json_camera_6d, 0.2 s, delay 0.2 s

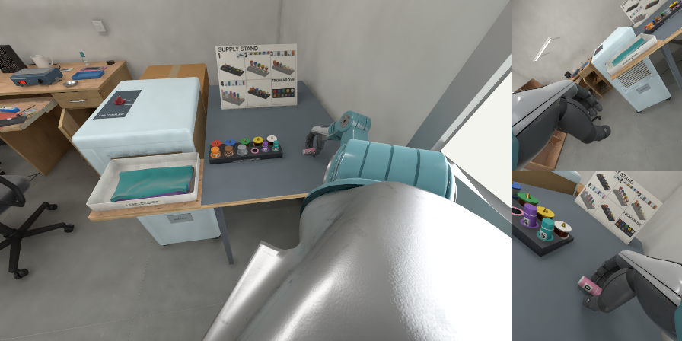R 227 -84 781, -16 67 72, -22 -74 64, 32, tips 15 23 125, 21 70 126, 4 71 126. L -412 325 209, -10 51 85, 40 81 -44, 32, tips 15 -23 124, 21 -70 125, 4 -70 125. Base. Head -59 46. Camera 524, 0 -70 -72
{"right": {"position": [0.227, -0.084, 0.781], "rotation": [-0.962, 0.059, -0.266, -0.222, -0.737, 0.638], "gripper": 0.032, "thumb": [0.015, 0.023, 0.125], "index": [0.021, 0.070, 0.126], "middle": [0.004, 0.071, 0.126]}, "left": {"position": [-0.412, 0.325, 0.209], "rotation": [0.910, -0.298, 0.289, 0.402, 0.805, -0.436], "gripper": 0.032, "thumb": [0.015, -0.023, 0.124], "index": [0.021, -0.070, 0.125], "middle": [0.004, -0.070, 0.125]}, "base": [0.000, 0.000, 0.000], "head": [-1.030, 0.801]}

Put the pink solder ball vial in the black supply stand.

{"right": {"position": [0.232, -0.081, 0.783], "rotation": [-0.929, -0.030, -0.369, -0.221, -0.753, 0.620], "gripper": 0.032, "thumb": [0.015, 0.023, 0.125], "index": [0.021, 0.070, 0.126], "middle": [0.004, 0.070, 0.126]}, "left": {"position": [-0.412, 0.325, 0.209], "rotation": [0.910, -0.298, 0.289, 0.402, 0.805, -0.436], "gripper": 0.031, "thumb": [0.015, -0.023, 0.124], "index": [0.021, -0.071, 0.125], "middle": [0.004, -0.070, 0.125]}, "base": [0.000, 0.000, 0.000], "head": [-1.028, 0.801]}
